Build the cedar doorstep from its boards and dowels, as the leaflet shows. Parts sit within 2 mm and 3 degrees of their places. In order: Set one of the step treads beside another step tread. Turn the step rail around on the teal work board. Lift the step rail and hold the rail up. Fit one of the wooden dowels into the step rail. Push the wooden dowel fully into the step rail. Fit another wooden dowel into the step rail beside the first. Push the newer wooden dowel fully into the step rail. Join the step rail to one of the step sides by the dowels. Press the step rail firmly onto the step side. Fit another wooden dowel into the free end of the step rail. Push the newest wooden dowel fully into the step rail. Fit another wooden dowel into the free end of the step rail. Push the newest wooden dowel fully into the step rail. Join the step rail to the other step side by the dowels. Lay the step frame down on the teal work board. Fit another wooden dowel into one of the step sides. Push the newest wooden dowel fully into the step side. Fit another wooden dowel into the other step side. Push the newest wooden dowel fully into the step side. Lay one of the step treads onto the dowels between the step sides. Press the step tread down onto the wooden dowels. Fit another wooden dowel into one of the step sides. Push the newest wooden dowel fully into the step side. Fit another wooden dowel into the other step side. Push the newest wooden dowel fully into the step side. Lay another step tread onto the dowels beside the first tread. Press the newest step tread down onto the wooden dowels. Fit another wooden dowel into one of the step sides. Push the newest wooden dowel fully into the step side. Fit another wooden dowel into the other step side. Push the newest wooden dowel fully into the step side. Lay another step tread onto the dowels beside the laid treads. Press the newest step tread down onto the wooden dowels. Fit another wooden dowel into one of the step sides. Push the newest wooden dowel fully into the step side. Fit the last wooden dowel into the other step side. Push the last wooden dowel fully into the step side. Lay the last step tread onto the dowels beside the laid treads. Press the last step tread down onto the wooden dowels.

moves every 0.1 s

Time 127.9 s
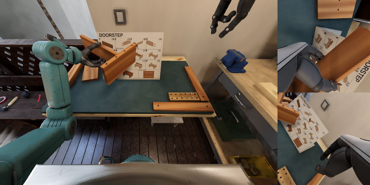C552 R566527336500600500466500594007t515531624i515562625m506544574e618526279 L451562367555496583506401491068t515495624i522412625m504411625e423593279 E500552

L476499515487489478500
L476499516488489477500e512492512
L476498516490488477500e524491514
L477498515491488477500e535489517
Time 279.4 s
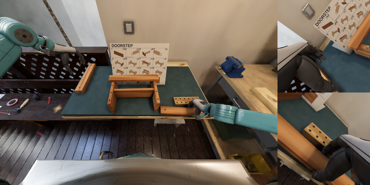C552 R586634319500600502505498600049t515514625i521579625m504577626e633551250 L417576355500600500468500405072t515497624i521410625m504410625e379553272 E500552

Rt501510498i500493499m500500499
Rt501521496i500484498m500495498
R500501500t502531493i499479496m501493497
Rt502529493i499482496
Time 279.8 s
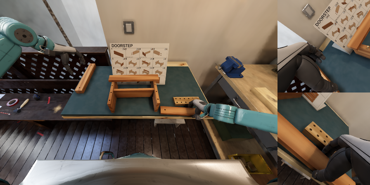C552 R586635318500600501505499600047t515516624i521577625m504577625e633552250 L417576355500600500468500405072t515497624i521410625m504410625e379553273 E500552

Rt502530493i499480496m501490498
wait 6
R501501500
hold
hold
R500501500
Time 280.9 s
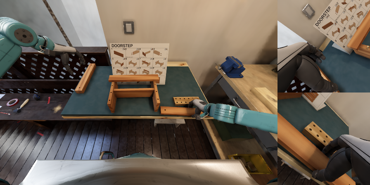C552 R586635319500600501505499600046t515516624i521577625m504577625e633552250 L417576355500600500468500405072t515497624i521410625m504410625e379553273 E500552

hold
R500495500
R500485500
R500473500
R500464500
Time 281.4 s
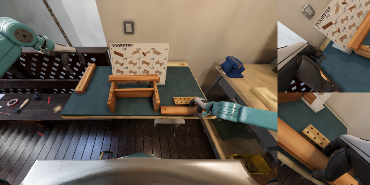C552 R586629318500600501505499600046t515516624i521577625m504577625e633549248 L417576355500600500468500405072t515497624i521410625m504410625e379553272 E500552

R499454501
R500444501
R500442500
R500445499
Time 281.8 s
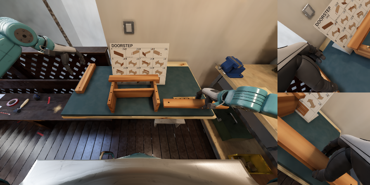C552 R586607319500600501505499600046t515516624i521577625m504577625e635542243 L417576355500600500468500405072t515497624i521410625m504410625e379553272 E500552

R500455500
R500468500
R500482500
R500493500
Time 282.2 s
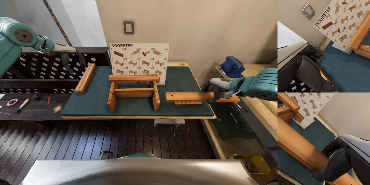C552 R586593318500600501505499600046t515516624i521577625m504577625e636538240 L417576355500600500468500405072t515497624i521410625m504410625e379553272 E500552

hold
hold
R492496504498501504500t504530492m500490497 L503495501498498496500
R483491509496503509500 L506488502495495492500
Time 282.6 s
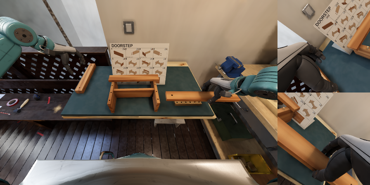C551 R585592319498600500506501600046t515516624i521577625m504577625e636539242 L418575355502600499469499405072t515497624i521410625m504410625e379553273 E500552

R473486515495505514500e496501526 L510481504492492487500
R465483518493507517500 L514477505490489482500
R459479521492508521500 L520480506488487479500
R454478522491508523500 L524486506487486478500
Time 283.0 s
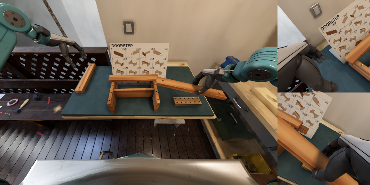C552 R570585326473596491513513598046t516516624i521577626m504577625e633540255 L425566356527595487483491402072t515497624i521410625m504410625e383551279 E500552

R452478523491509524500 L529493507487486478500
R451480524491509524500t501529493 L532499507487486478500e511506510
R451483524490509525500 L534502507486486478500
R451485523490509525500 L534503507487486477500
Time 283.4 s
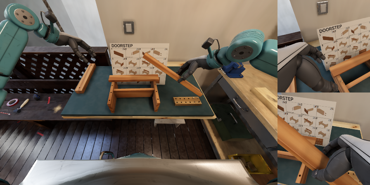C552 R547575336440578484518533593046t516516624i521577626m504577625e625542271 L440564359560577478498474403072t515497624i521410625m504410625e389554284 E500552

R452487522491509524500 L535503506487486477500
R451490522491509524500 L535503506487485477500
R450495522491510525500e478512524 L535503505487485478500
R450499522491510524500e476516522 L536504505487486478500
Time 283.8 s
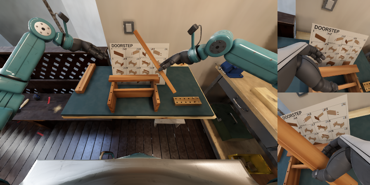C552 R525570345414549484514552584046t516516624i521577626m504577625e616547283 L456564362586548481506455411072t515497624i521410625m504410625e393561286 E500552

R451503522491509524500e473522521 L536504505486486477500
R451507521491509524500e471527518 L536504505487486477500
R455508519492509522500e471525515 L533503504488487479500
R461507516493508519500e473521512 L529502503489489482500
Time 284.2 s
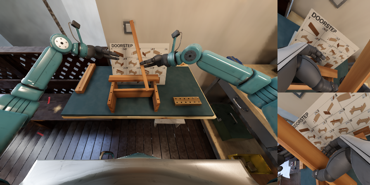C552 R504571355401515492504567575046t516516624i521577625m504577625e603557291 L472565364599515494505436423072t515497624i521410625m504410625e399570285 E500552

R471506512495506514500 L522502502492491487500
R481505508497504509500 L515502502495494491500
R491502504 L508501501497497495500
hold
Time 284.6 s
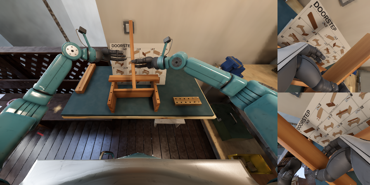C552 R494572359400500497498571570046t516516624i521577625m504577625e596562293 L479565366600500502502429429072t515497624i521410625m504410625e402575285 E500552

hold
hold
hold
L508500500500499500500t500497500i500503500m500503500
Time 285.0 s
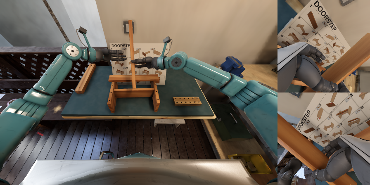C552 R494572359400500497498571571046t516516624i521577625m504577625e596562294 L479565366600500503502429430072t515497624i521410625m504410625e402575285 E500552

L516501500499498500500t500493500i500505500m500502500
L520501500499498500500t500497500i500503500m500502500
L519501500499498500500t500494500i500505500m500502500
L516500501499498500500t501485499i500511500m500507499
